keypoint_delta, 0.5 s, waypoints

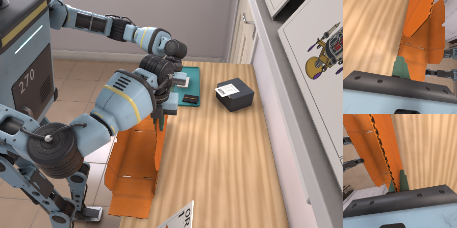R -35 625 630, 1 100 2, 99 0 -10, 3. L -9 731 875, -14 76 -63, -99 -11 9, 0. Base. Camera 811, 0 67 74, 100 0 0

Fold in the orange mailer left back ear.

R501509501498500498489501499 L529497490493500501493501501 B500500500
